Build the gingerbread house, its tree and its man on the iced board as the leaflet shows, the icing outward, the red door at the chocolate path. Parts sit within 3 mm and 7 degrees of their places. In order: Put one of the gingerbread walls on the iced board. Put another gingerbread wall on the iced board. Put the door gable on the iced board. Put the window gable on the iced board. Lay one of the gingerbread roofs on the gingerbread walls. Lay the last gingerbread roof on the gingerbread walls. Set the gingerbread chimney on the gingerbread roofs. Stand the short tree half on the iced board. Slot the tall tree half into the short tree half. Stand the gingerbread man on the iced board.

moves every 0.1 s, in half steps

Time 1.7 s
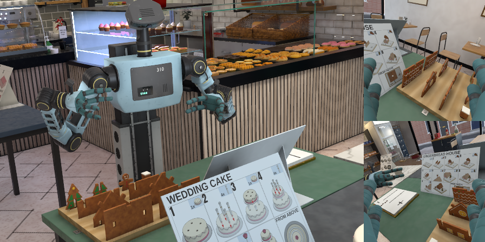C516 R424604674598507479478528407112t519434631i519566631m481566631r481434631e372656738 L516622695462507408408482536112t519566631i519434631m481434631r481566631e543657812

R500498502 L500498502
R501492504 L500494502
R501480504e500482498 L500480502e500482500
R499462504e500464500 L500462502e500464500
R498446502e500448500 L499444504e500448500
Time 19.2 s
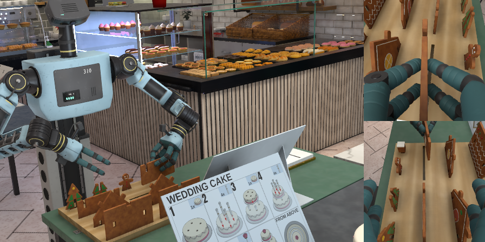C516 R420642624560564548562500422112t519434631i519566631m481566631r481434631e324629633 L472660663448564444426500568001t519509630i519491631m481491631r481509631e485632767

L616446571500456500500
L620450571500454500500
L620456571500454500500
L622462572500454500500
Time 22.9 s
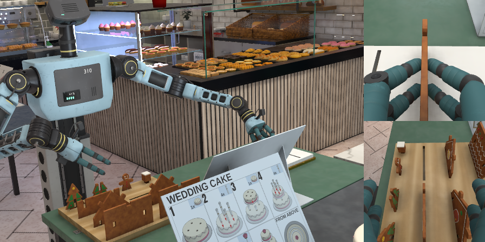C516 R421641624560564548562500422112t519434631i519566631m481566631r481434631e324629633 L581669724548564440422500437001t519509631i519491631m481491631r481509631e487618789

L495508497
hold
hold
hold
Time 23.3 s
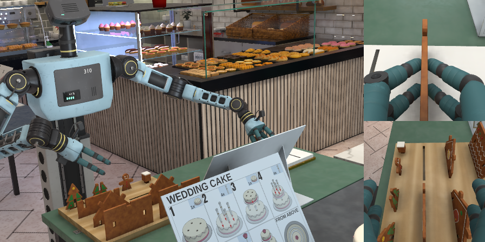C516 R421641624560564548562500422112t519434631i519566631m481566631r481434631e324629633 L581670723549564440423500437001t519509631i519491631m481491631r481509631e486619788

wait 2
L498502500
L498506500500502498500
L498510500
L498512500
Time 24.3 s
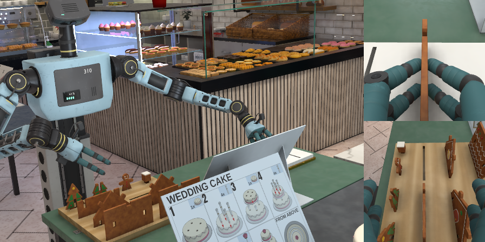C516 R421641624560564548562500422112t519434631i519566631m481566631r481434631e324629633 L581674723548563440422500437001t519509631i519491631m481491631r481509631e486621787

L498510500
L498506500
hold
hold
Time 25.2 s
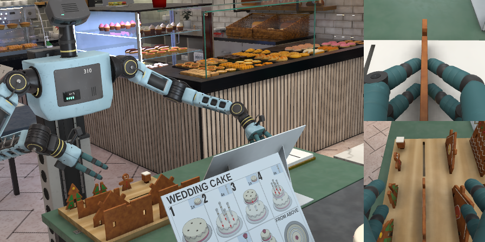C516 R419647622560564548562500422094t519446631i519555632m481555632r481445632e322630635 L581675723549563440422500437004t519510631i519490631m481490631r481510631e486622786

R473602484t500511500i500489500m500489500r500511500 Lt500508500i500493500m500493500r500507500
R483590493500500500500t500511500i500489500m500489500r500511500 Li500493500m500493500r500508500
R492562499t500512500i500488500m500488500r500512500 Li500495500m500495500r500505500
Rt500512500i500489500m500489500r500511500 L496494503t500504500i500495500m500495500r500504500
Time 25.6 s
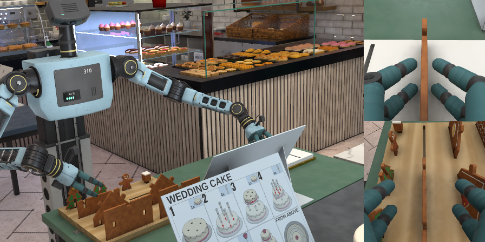C516 R416662620560564548562500422069t519459631i519544631m481544631r481457631e320632638 L581675723548563440422500437018t519517631i519483631m481483631r481517631e486622786

R496514501t500512500i500489500m500489500r500511500 L492474512
Rt500512500i500488500m500488500r500512500 L483448521i500498500r500502500
Rt500512500i500488500m500488500r500512500 L477422528e495442564
Rt500507500i500488500m500488500r500512500 L471404529
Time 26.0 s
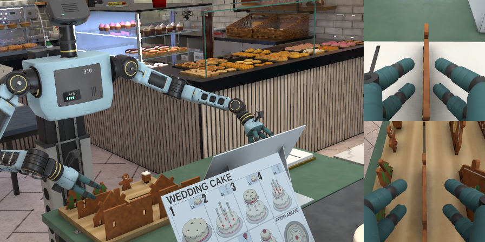C516 R415663620560564548562500422041t519474631i519530632m481531631r481470631e320633639 L580670726549563440422500437024t519520631i519480631m481480631r481520631e485618791

Rt500506500i500493500m500493500r500506500 L466390514500504500500
Ri500494500m500494500r500506500 L456388493500508500500
Rt500503499i500496499m500496499r500504499 L435408463498518500500
Rt500507498i500489497m500489497r500512497 L410434436496526499500
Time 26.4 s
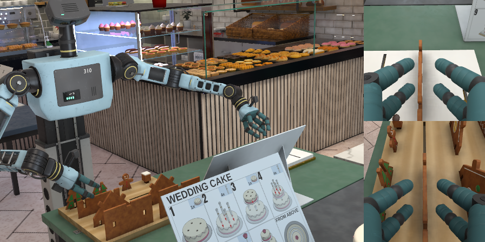C516 R415663620560564548562500422027t519479631i519522631m481522631r481478631e320633639 L574654726547563438420500440024t519520631i519480631m481480631r481520631e483609800

Rt500501500i500498500m500498500r500502500 L391464419496534499500
L381480411495538497500e482512513
Rt500497501i500503501 L376490408495540497500e491508506
L376496406494540499500e496506501
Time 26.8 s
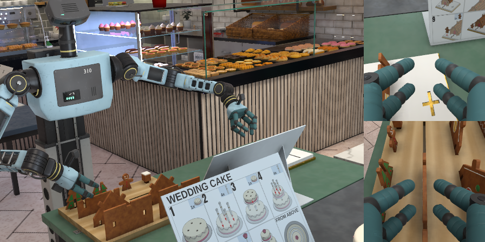C516 R415663620560564548562500422023t519481631i519519631m481519631r481481631e320633638 L557649713536561430411501455024t519520631i519480631m481480631r481520631e480610803

L376498406494540499500e503502495
L376498404494540499500
L374498404494540499500
L374498404494540501500
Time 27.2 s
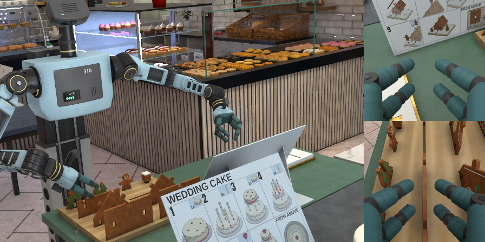C516 R415663620560564548562500422024t519480631i519520631m481520631r481480631e320633638 L538649698521559422404500474024t519520631i519480631m481480631r481520631e481610802

L374498404494540501500
L376498406494542501500
L376498406494542501500
L376498406494540499500
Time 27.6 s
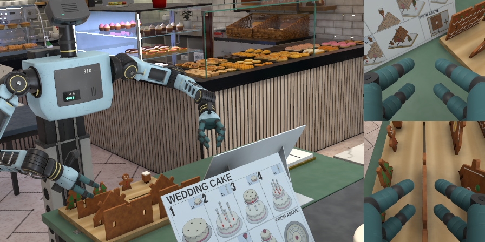C516 R415663620560564548562500422024t519480631i519520631m481520631r481480631e320633639 L519650683505557418400500494024t519520631i519480631m481480631r481520631e486609797

L376498406494540501500
L376496404494540501500
L378496403494540501500
L380496405494540501500
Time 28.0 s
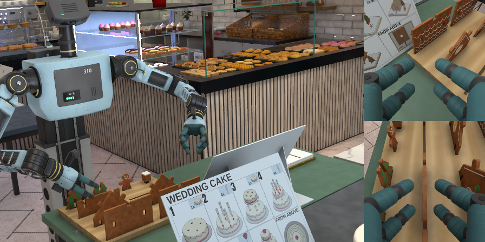C516 R415663620560564548562500422024t519480631i519520631m481520631r481480631e320633639 L501650668488555418401499514024t519520631i519480631m481480631r481520631e488618788

L394496417494534501500
L413496432496528501500
L442496455496520501500
hold
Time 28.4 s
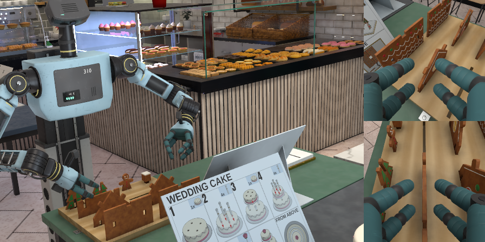C516 R415663620560564548562500422024t519480631i519520631m481520631r481480631e320633639 L486649657474553419405499530024t519520631i519480631m481480631r481520631e487626777

hold
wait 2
L498498500
hold
hold
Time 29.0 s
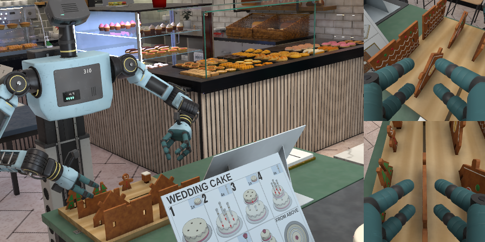C516 R415663620560564548562500422024t519480631i519520631m481520631r481480631e320633639 L485649656472553420405499532024t519520631i519480631m481480631r481520631e487627775

L500500502
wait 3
R505516507
R512534512
R519550517
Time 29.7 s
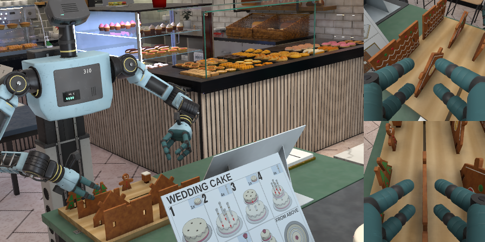C516 R416666621560564548562500422024t519480631i519520631m481520631r481480631e321633639 L485649656472553420405499532024t519520631i519480631m481480631r481520631e487627775

R521556517t500501500i500499500m500499500r500501500
R521556517t500504499i500494498m500493498r500507498
R519550517t500503500i500497500m500497500r500503500
R514536512t500504499i500493498m500493498r500507498
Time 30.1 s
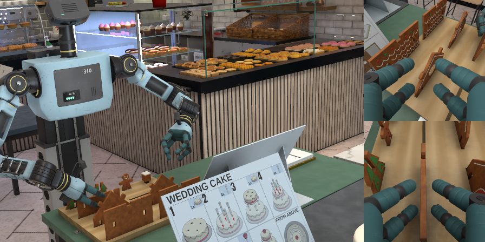C516 R420675623560564548562501422018t519483631i519517630m481516631r481484631e324636641 L485649656472553420405499532024t519520631i519480631m481480631r481520631e487627775

Rt500499500i500501500m500501500r500499500
Rt500499501i500501501m500501501
Rt500503501i500498501m500497501r500503501
R498500502i500497501m500497501r500503501
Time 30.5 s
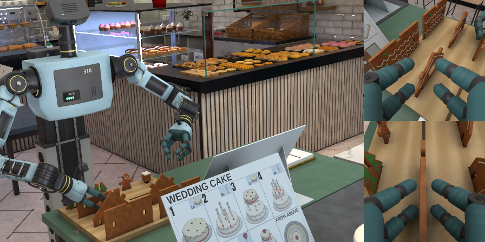C516 R420676624560564548562500422015t519484631i519515631m481515631r481485631e325637641 L485649656472553420405499532024t519520631i519480631m481480631r481520631e487627775

Rt500506500i500496500m500495500
Rt500506500i500495500m500495500r500505500
Rt500506500i500495500m500495500r500505500
Rt500506500m500495500r500505500
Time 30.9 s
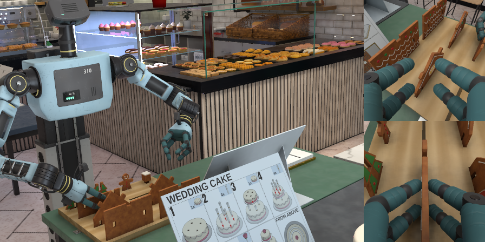C516 R420677624560564548562500422005t519491632i519511631m481510632r481489631e325637642 L485649656472553420405499532024t519520631i519480631m481480631r481520631e487627775

Rt500502499i500499499m500498499r500501499
Rt500506497i500491496m500491496r500508496
Rt500510494i500484492m500484491r500515492
Rt500513493i500480490m500480489r500519490
Rt500512494r500518491
hold
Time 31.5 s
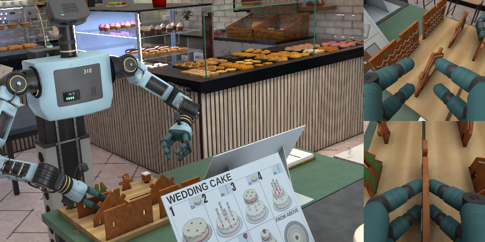C516 R420677624560564548562500422002t519492630i519510630m481509631r481491630e325637642 L485649656472553420405499532024t519520631i519480631m481480631r481520631e487627775

hold
R498476500 L481498483500506500500
R498456500 L461498462500514498500
R494436501 L436498438500524498500
R488426500 L421498420500530498500
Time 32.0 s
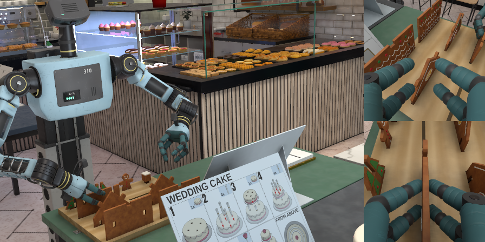C516 R420672624560564548562500422002t519492630i519510630m481509631r481491630e324636641 L481650651468553421407500537024t519520631i519480631m481480631r481520631e487629770

R468414502500498500500 L409498410500534500500
R447406499 L404498405500536500500
R425398499 L400498406500538500500
R413394501 L400500406500538498500
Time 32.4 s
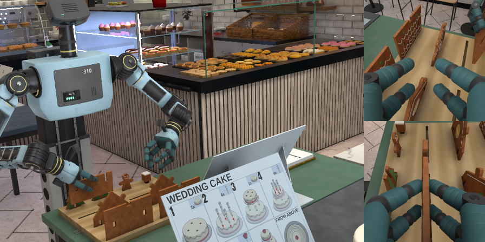C516 R414658623560565548562500422002t519492630i519510630m481509631r481491630e317632639 L467650637454553429416499554024t519520631i519480631m481480631r481520631e485633752

R409392500 L400506406500538498500
R411394501 L402514405500536498500
R423408501 L407526409500534498500
R440426502 L412536416500532500500
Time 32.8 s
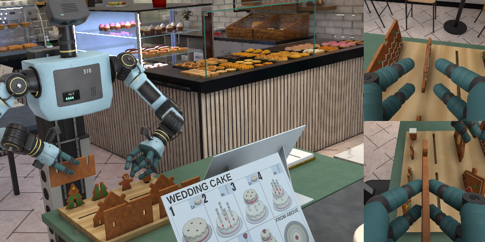C516 R400642623560565547562500422001t519492630i519510630m481509631r481491630e306623639 L452652622441553439428500570024t519520631i519480631m481480631r481520631e479632731

R460452503 L425542432500524500500
L442544449498516500500
L464534470498508498500
hold
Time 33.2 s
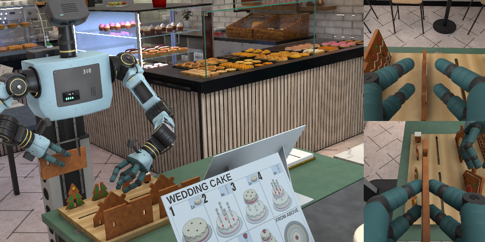C516 R396637623560564548563500422001t519492630i519510630m481509631r481491630e302620639 L442658612434553446437500578024t519520631i519480631m481480631r481520631e471630718

L493508497
L498502502500500500500
hold
hold
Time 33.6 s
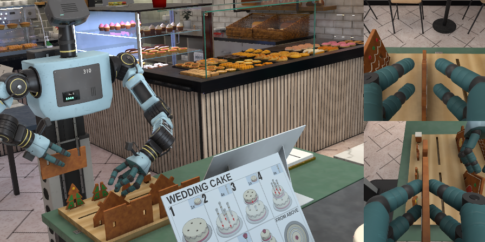C516 R395637623559564548563500422001t519492630i519510630m481509631r481491630e302620639 L441659611434553447437500578024t519520631i519480631m481480631r481520631e470630718

L493514497
L488528492
L482542489
L480548487500502500500t500499500i500501500m500501500r500499500
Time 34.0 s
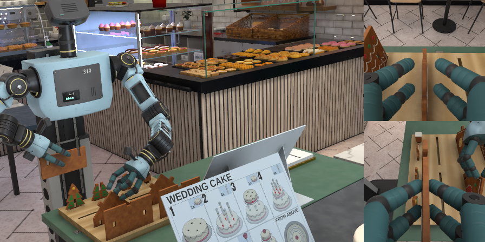C516 R395637623559564548563500422001t519492630i519510630m481509631r481491630e302620639 L439663610434553447437500578024t519520631i519480631m481480631r481520631e468630716

L480548487t500496499i500507498m500507498r500494498
L482542489t500497500i500503500m500503500r500497500
L488530492500500500500t500495499i500508498m500507498r500493498
L493516497t500501500i500499500m500499500r500501500
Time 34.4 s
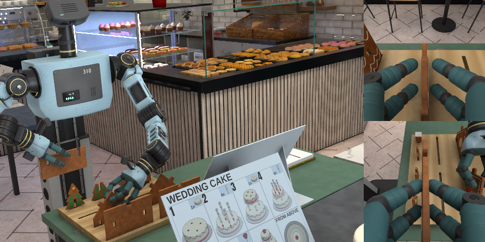C516 R395637623559564548563500422001t519492630i519510630m481509631r481491630e302620639 L436670608433553447438500578014t519516631i519486630m481485630r481515630e464630713

Lt500500501m500499501r500501501
Lt500496500i500503501m500502501r500498501
Lt500496500i500503501r500497501
Lt500494499i500504500m500505500r500496500
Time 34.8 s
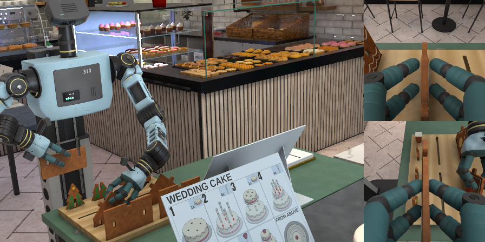C516 R395637623559564548563500422001t519492630i519510630m481509631r481491630e302620639 L436670608433553447438500578010t519513631i519487631m481486631r481514631e463630712

Lt500495500i500505500m500505500r500495500
Li500505500m500505500r500495500
Lt500496500i500505500m500505500r500495500
Lt500499500i500501500m500501500r500499500
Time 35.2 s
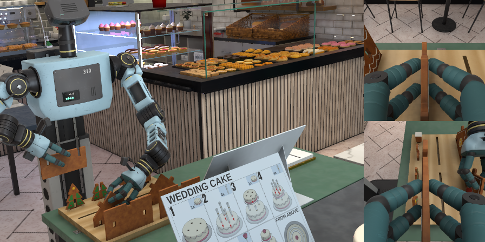C516 R395637623559564548563500422001t519492630i519510630m481509631r481491630e302620639 L436670608434553447438500578004t519510631i519490632m481490632r481510632e463630712

Lt500495498i500508497m500507497r500493497
Rt500510495r500517492 Lt500491495i500515492m500515492r500486492
Lt500487494i500520489m500519490r500481490
Lt500488494
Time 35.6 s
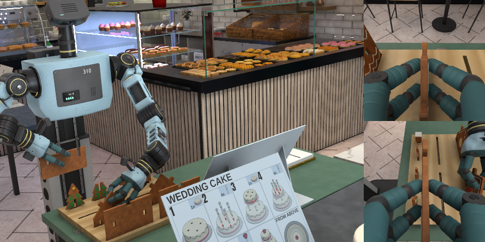C516 R395637623559564548563500422002t519492630i519510630m481509631r481491630e302620639 L436670608434553447438500578001t519509630i519491631m481491631r481509630e463630712

hold
Li500518491
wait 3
L501498504
hold
L503496506
hold
hold
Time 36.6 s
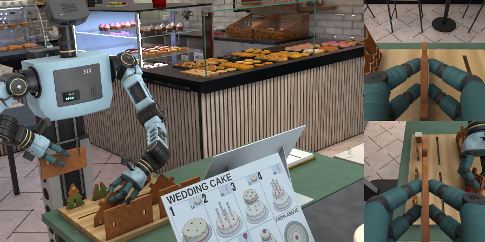C516 R395637623559564548563500422002t519492630i519510630m481509631r481491630e302620639 L436670608434553447438500578001t519509630i519491631m481491631r481509630e463630712

hold
hold
L499478504
L501456504
L504436510
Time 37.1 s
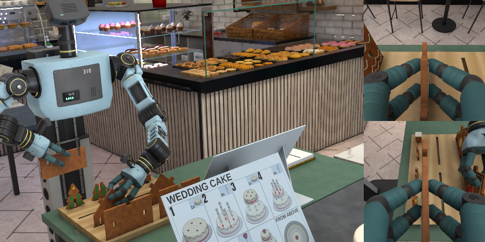C516 R395637623559564548563500422002t519492630i519510630m481509631r481491630e302620639 L436667608434553447438500578001t519509630i519491631m481491631r481509630e464630713

L511428518e536492518
L528432546
R501498504500502500500 L547440573
R507498503500510500500 L564448599
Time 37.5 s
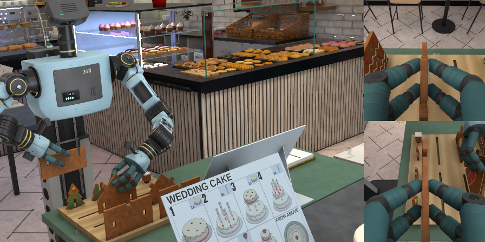C516 R395637623560564548563500422002t519492630i519510630m481509631r481491630e302620639 L441657614434553447437500578001t519509630i519491631m481491631r481509630e471630719

R514496500500518500500 L572452613
R522496498498532500500 L578454621
R530496495498542498500 L578454622
R534496494498548498500 L578454622
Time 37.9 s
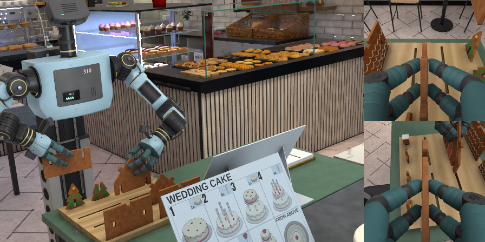C516 R399636622567565537549500413002t519492630i519510630m481509631r481491630e301620641 L453650632434553447437500578001t519509630i519491631m481491631r481509630e480632735

R537496494498552498500 L578454621
R538496495498554498500 L578456621e544478604
R540496495498554498500 L580456620
R540494495500554498500 L579454618
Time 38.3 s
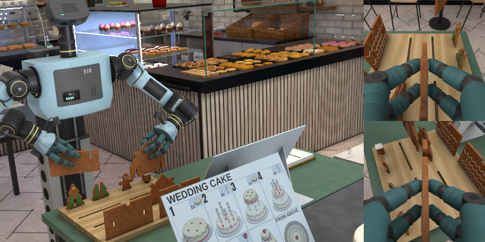C516 R405636620574565517523499403002t519492630i519510630m481509631r481491630e298621644 L464643650434553447437500578001t519509630i519491631m481491631r481509630e487630752

R540494495500554500500 L575456615502502502500
R540496495498554500500 L564462601
R539496493498554500500 L550470581
R539496493498554498500 L534480553
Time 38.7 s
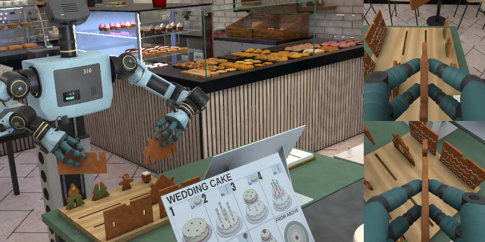C516 R412636618576565495495499400002t519492630i519510630m481509631r481491630e299621643 L474637665434553447437500578001t519509630i519491631m481491631r481509630e491625766

R539494493498554498500
R541494493498554498500
R541494493498556498500
R541494493498556498500
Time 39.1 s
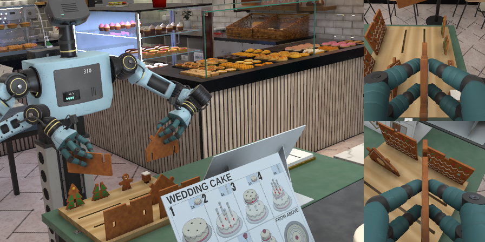C516 R418636616571565473466498406002t519492630i519510630m481509631r481491630e307627642 L476637667433553448438499578001t519509630i519491631m481491631r481509630e491624768

R541494493498556500500
R541494493498554500500
R541494493498554500500
R542494495498554500500
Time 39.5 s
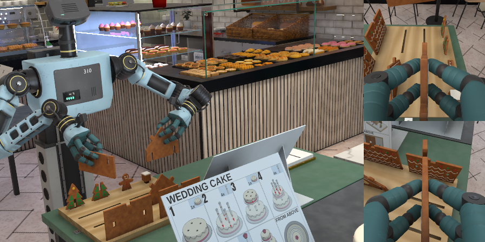C516 R424635615560565454441497419002t519492630i519510630m481509631r481491630e322636641 L476637667433553448438499578001t519509630i519491631m481491631r481509630e491624768

R542494495498554500500
R542494495498554500500
R541494493498554500500
R541496493498554500500t500510496i500481490
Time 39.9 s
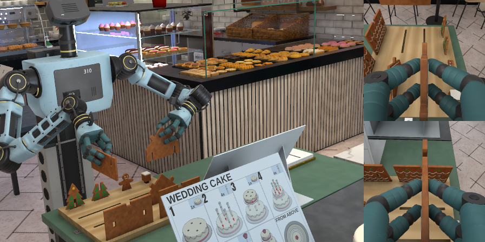C516 R431635613544565438420497440002t519492630i519510630m481509631r481491630e340640642 L476637667433553448438499578001t519509630i519491631m481491631r481509630e491624768

R539496493498552500500
R534496494498542500500e590492505
R526496498498532500500e567490503
R514496498500520500500
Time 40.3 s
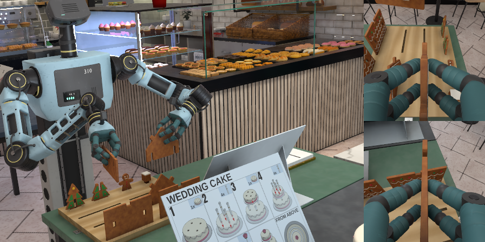C516 R436634612529564429409496459002t519492631i519509630m481509630r481491630e355640643 L476637667433553448438499578001t519509630i519491631m481491631r481509630e491624768

hold
R500498500
hold
hold
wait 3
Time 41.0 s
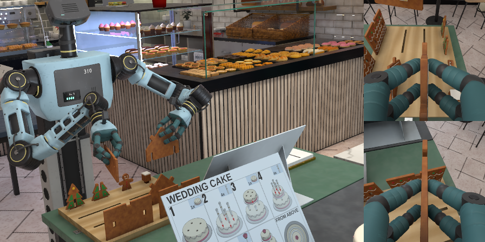C516 R437634612527565428408496462002t519492631i519509630m481509630r481491630e358640643 L476637667433553448438499578001t519509630i519491631m481491631r481509630e491624768

L496498499
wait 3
L496500501
Lt500489495i500519490r500483492
hold
hold
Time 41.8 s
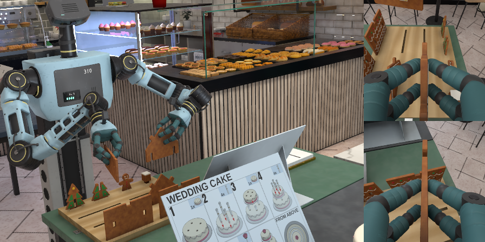C516 R437634611527564428408496462002t519492631i519509630m481509630r481491630e358640643 L476637667433553448438499578001t519509630i519491631m481491631r481509630e491624768

B500503501
B501508502
B502515503
B503521504
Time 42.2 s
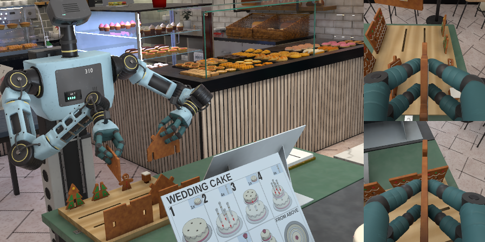C516 R439634613527565429408496461002t519492631i519509630m481509630r481491630e360640645 L478637669434553447438499578001t519509630i519491631m481491631r481509630e494624770

B504527506
B504532508
B505538509
B505543510
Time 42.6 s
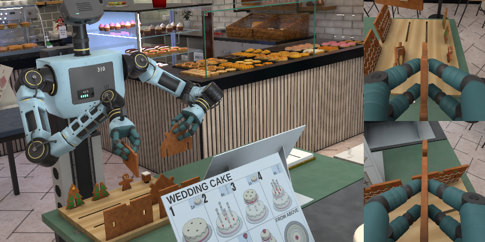C516 R453634621529565429409496459002t519492631i519509630m481509630r481491630e373640651 L490637677435553446436499577001t519509630i519491631m481491631r481509630e504624779

B506548511
B506552512
B507556513
B507559513
